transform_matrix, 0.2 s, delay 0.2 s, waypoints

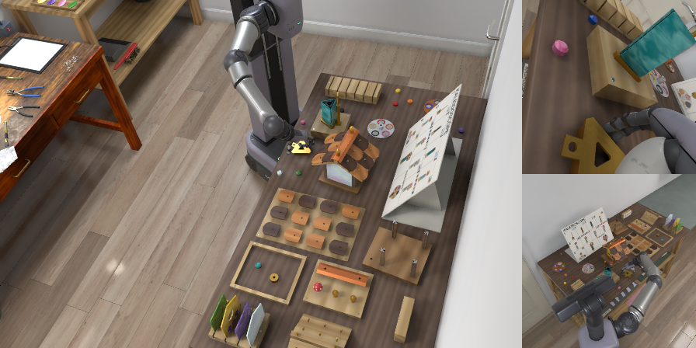R 518 -374 21, -2 -4 -100, 32 95 -4, 76, tips 13 -5 105, 20 83 106, 6 83 105, -8 34 56. Base. Camera 1560 -1228 1527, -54 34 -77, 66 74 -13
matrix: -0.948 0.318 -0.016 0.518 0.318 0.947 -0.042 -0.374 0.002 -0.045 -0.999 0.021; gripper: 0.076; thumb: 0.013 -0.005 0.105; index: 0.020 0.083 0.106; middle: 0.006 0.083 0.105; ring: -0.008 0.034 0.056
base: 0.000 0.000 0.000

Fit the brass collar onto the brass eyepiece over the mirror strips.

matrix: -0.951 0.310 -0.012 0.518 0.310 0.950 -0.045 -0.374 -0.003 -0.046 -0.999 0.018; gripper: 0.072; thumb: 0.013 -0.002 0.105; index: 0.018 0.083 0.106; middle: 0.004 0.077 0.105; ring: -0.008 0.034 0.055
base: 0.000 0.001 0.000
